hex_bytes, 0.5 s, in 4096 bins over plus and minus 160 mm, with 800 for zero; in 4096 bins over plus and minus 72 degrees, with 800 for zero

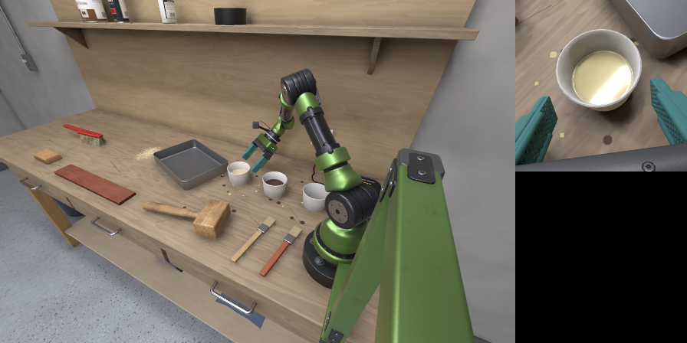R -31 491 763, -65 71 -28, -39 0 92, 94. Camera 564, 0 57 82, 100 0 0

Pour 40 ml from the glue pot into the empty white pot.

80080EA6B800800800000
